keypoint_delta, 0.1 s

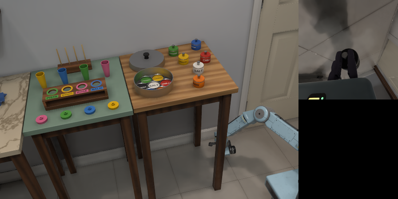R 404 1670 1454, 29 93 24, -3 -24 97, 14. Base. Camera 1798, -5 63 77, 100 8 0

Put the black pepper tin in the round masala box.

R517471508486501510482510482 B500500500
